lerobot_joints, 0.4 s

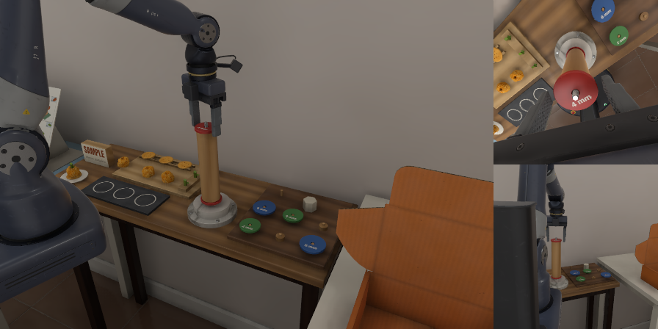R joints 9 24 93 0 63 -9, 460 -63 260, -1 0 -100, 0 -100 0, 72. Torso joints 545. Camera -52 -792 648, 58 65 -49, 74 -67 -2
{"j1.pos": 9.0, "j2.pos": 24.0, "j3.pos": 93.4, "j4.pos": 0.1, "j5.pos": 62.8, "j6.pos": -8.9, "grip.pos": 66, "t1.pos": 545.3}

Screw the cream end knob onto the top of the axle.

{"j1.pos": 11.9, "j2.pos": 26.1, "j3.pos": 83.9, "j4.pos": 0.1, "j5.pos": 70.1, "j6.pos": -11.7, "grip.pos": 50, "t1.pos": 545.2}
